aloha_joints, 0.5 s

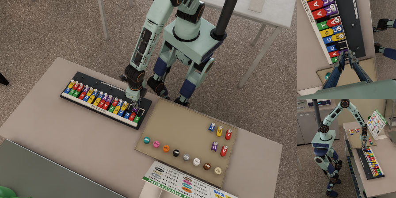R joints -14 38 -6 113 7 30 72, 473 68 86, 0 -1 -100, -94 -35 0, 13. Torso joints 414. Base. Camera 857 513 1188, -36 -33 -87, -71 71 2
[-0.244, 0.660, -0.108, 1.969, 0.122, 0.522, 1.261, 0.10, 0.414, 0.000, 0.000, 0.000]

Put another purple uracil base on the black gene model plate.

[-0.243, 0.670, -0.106, 1.970, 0.124, 0.509, 1.260, 0.06, 0.414, 0.000, 0.000, 0.000]
